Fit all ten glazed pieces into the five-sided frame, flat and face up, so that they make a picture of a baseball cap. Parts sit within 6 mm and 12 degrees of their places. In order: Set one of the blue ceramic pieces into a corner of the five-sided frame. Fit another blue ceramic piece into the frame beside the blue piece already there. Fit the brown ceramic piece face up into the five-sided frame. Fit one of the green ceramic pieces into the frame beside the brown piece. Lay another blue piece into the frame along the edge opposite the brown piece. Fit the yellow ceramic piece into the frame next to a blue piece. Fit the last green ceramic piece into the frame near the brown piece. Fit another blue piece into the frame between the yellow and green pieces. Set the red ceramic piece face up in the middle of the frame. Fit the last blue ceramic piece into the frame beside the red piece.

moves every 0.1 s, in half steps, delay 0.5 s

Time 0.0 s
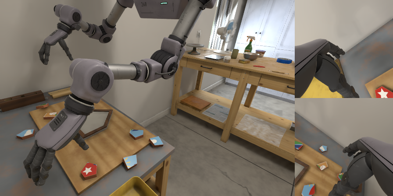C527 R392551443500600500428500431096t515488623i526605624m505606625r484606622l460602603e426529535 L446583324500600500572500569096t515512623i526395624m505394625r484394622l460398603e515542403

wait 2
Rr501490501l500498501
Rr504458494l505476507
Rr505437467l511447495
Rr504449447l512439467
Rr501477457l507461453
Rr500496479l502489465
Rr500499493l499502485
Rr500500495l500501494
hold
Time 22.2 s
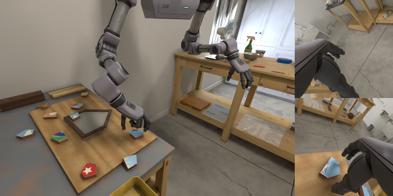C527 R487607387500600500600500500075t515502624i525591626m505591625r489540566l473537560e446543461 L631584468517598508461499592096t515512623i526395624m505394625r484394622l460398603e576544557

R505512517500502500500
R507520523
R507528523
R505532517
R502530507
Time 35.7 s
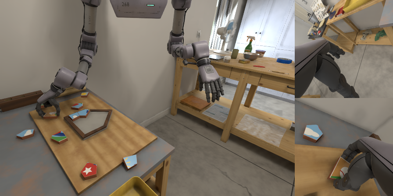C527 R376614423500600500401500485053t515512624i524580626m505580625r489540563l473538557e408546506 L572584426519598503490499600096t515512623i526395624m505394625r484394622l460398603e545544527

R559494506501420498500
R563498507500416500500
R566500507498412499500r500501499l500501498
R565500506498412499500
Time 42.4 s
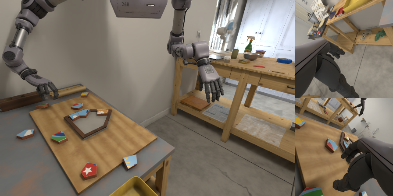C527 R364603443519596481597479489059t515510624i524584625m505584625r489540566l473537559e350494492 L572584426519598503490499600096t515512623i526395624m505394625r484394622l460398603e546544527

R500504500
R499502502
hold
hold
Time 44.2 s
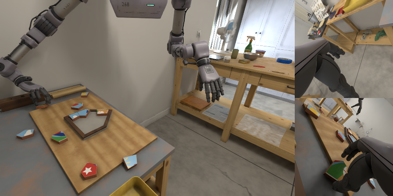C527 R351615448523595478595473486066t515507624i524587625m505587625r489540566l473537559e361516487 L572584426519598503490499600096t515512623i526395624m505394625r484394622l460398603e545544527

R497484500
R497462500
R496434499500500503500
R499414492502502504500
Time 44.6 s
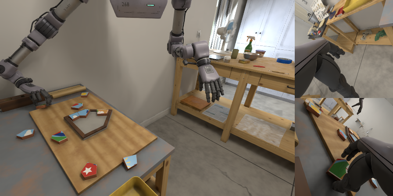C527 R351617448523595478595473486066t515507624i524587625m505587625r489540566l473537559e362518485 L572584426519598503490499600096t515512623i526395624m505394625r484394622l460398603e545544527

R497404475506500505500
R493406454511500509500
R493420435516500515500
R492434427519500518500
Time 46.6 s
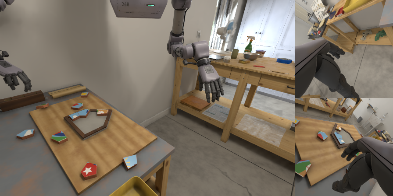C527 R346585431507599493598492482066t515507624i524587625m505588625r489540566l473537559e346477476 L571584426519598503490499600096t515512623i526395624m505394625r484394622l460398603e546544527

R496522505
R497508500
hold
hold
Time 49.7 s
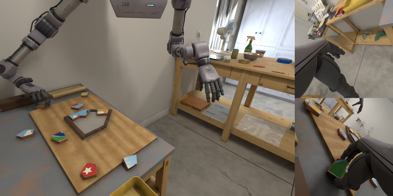C527 R351617448522595478595474485050t515515625i523579626m505580625r489540564l473537558e362518486 L572584426519598503490499600096t515512623i526395624m505394625r484394622l460398603e545544527

R504456495
R519450479502504501500i500494499m500495499r500501498l500501498
R543452453505512504500
R568462431508518506500
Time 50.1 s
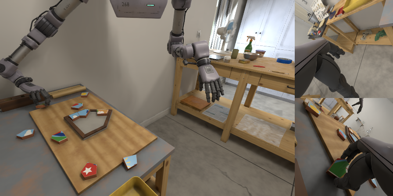C527 R351616448522595478596474485049t515515624i523579625m505579625r489540561l473537555e361516487 L572584426519598503490499600096t515512623i526395624m505394625r484394622l460398603e545544527

R581478419511524509500r500501499l500501499
R583490415512528510500
R574498424514528508500
R562500432512530507500
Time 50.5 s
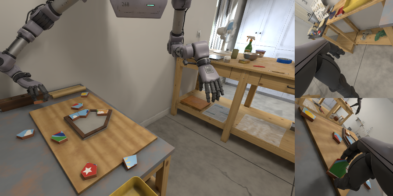C527 R352607446521595478596475484049t514514624i523578625m505578625r488541558l473538553e355505492 L572584426519598503490499600096t515512623i526395624m505394625r484394622l460398603e546544527

R553500440511532506500
R547498448511536506500
R540500453512538507500
R534500458511542506500
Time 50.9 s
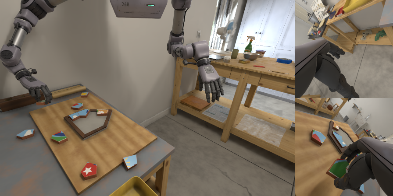C527 R368602430511598484593484466049t514514624i523578625m505578625r488542556l472539552e350494490 L572584426519598503490499600096t515512623i526395624m505394625r484394622l460398603e545544527

R528500466510548503500
R523500472507554503500t502513499r500501499l500501499
R519502477503560503500
R518502481502568501500
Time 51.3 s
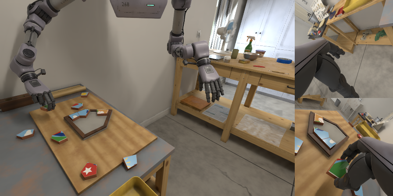C527 R380602418504600493583492444049t514514624i523578625m505578625r488542556l472539551e354503494 L572584426519598503490499600096t515512623i526395624m505394625r484394622l460398603e545544527

R511502486499574502500
R509502489499578502500
R506504492500580503500
R505504494500584503500
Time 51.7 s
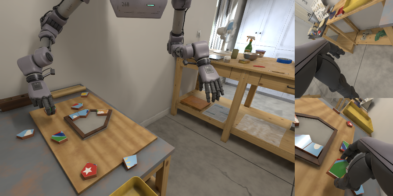C527 R387601410500600500554500416049t515515624i523578625m505578625r488543556l472540551e367520503 L572584426519598503490499600096t515512623i526395624m505394625r484394622l460398603e545544527

R504504495500584503500
R501504498502584501500
R500502500502584501500
R495502506502584501500
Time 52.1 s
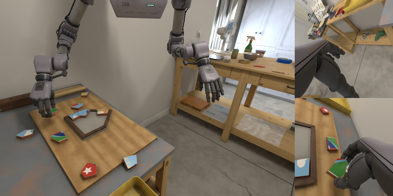C527 R389601407501600500510500401049t515515625i523578625m505578625r488543555l472540551e380530509 L572584426519598503490499600096t515512623i526395624m505394625r484394622l460398603e545544527

R490504512503584503500
R480504525503580503500
R463502542503582503500
R446506564504572501500
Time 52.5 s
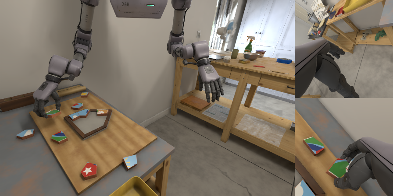C527 R390601406501600500451500413049t515515625i523578625m505578625r488543555l472540551e401543509 L572584426519598503490499600096t515512623i526395624m505394625r484394622l460398603e545544527

R426508582503560500500
R419514591502548501500
R428520580502532501500
R448522558503520500500
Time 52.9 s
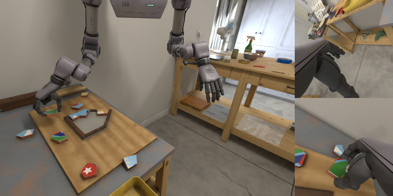C527 R387601409501600499407500464049t515515625i523578625m505578625r488543555l472540551e414548501 L572584426519598503490499600096t515512623i526395624m505394625r484394622l460398603e545544527

R470518535503510500500
R490510512502504501500
R497504503t500512498
hold
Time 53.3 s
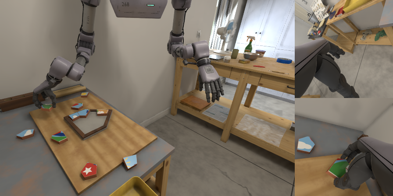C527 R374603424500600499400501501049t515515625i523578625m505578625r488543555l472540551e403544506 L571584426519598503490499600096t515512623i526395624m505394625r484394622l460398603e546544527

hold
B500504501
B501513505
B502525511
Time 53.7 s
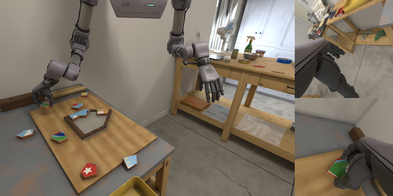C527 R367607433500600500401500511049t515515625i523578625m505578625r488543555l472540551e395539510 L572584426519598503490499600096t515512623i526395624m505394625r484394622l460398603e546544527

R506502499 B502538516
B502548520
B503556524
B503562526
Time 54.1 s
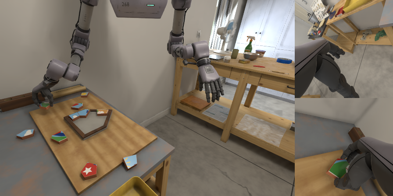C527 R367607433500600500401500511049t514515624i523578625m505579625r488543555l472540551e396539510 L572584426519598503490499600096t515512623i526395624m505394625r484394622l460398603e546544527

B503563526
B503562526
B503556524
B502550521
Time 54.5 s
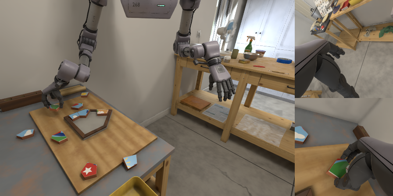C527 R384607428500600500400500507049t514515624i523578625m505579625r488543555l472540551e410539507 L590584430519598504486499599096t515512623i526395624m505394625r484394622l460398603e559544530

B502541517
B502529512
B501516507
hold
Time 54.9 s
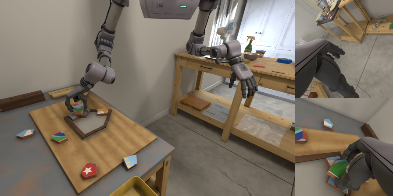C527 R418607421500600500400500499049t514515624i523578625m505579625r488543555l472540551e437540502 L622583440519598505478499598096t515512623i526395624m505394625r484394622l460398603e584544537

hold
hold
hold
hold
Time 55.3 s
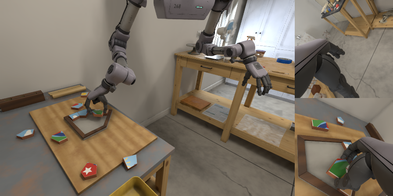C527 R442607418500600500400500493049t514515624i523578625m505579625r488543555l472540551e456540499 L645583448518598506473499596096t515512623i526395624m505394625r484394622l460398603e601544543

hold
R499508502t502512499
R500516503
R500514503500502500500
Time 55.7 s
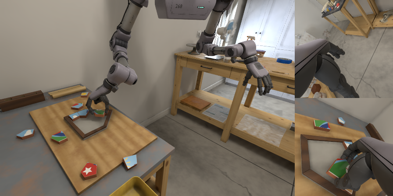C527 R441607418500600500400500493049t514515624i523578625m505579625r488543555l472540551e456539499 L644584448518598506473499596096t515512623i526395624m505394625r484394622l460398603e600544543

R502508501
R500502500
hold
hold
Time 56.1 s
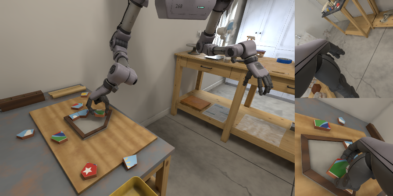C527 R441608418500600500400500493049t514515624i523578625m505579625r488543555l472540551e456540500 L644584448518598506473499596096t515512623i526395624m505394625r484394622l460398603e600544543

hold
hold
hold
R500500500500498500500
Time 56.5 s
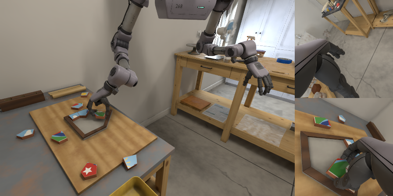C527 R442610419500600500400500494049t515515624i523578625m505579625r488543555l472540551e458540499 L644584448518598506472499596096t515512623i526395624m505394625r484394622l460398603e601544543

R500504500
R500508500
R500510500
R500510500
R499512502
R500510500
R502506501
R503502503500502500500
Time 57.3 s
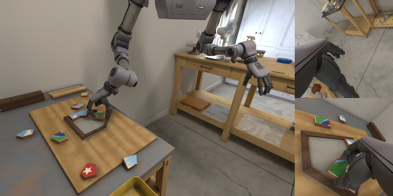C527 R442611419500600500400500493049t515515624i523578625m505579625r488543555l472540551e458541499 L644584448518598506473499596096t515512623i526395624m505394625r484394622l460398603e601544543

R503500503
hold
hold
Rt500506500i500497500m500497500
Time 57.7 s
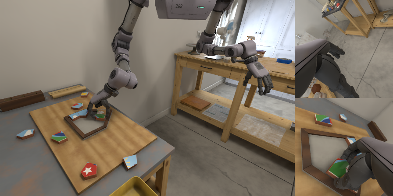C527 R442613419500600500400500493049t515515624i523578625m505579625r488543555l472540551e459541499 L644584448518598506473499596096t515512623i526395624m505394625r484394622l460398603e601544543

Rt500499500i500499500m500499500
Ri500501500m500501500
hold
Rt500499500i500501500m500501500
R500500500i500501500m500501500
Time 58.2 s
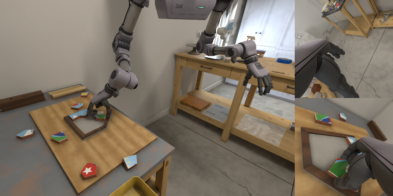C527 R442613419500600500400500494049t515515624i523578625m505579625r488543555l472540551e460541499 L644584448518598506472499596096t515512623i526395624m505394625r484394622l460398603e601544543

Rt500498500i500502500m500502500
hold
R500496500r500499501l500500501
R500488500r500499505l500499504
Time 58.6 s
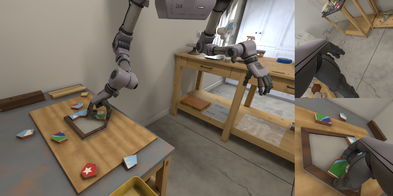C527 R442613419500600500400500494052t515513625i523580625m505580625r488543555l472540551e460541499 L644584448518598506472499596096t515512623i526395624m505394625r484394622l460398603e601544543

R501478498r500497506
R504468495r500498507l500499504
R516470477502496501500r500499505l500499504
R534480451506490502500r500500504l500499504
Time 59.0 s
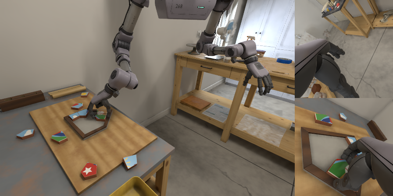C527 R442613419500600500400500494056t515511625i524582625m505582625r488543556l472540551e460541499 L644584448518598506472499596096t515512623i526395624m505394625r484394622l460398603e601544543

R554490426510484503500l500499503
R569496407512480504500l500499502
R577500398512478507500r500500501
R579500392512476507500
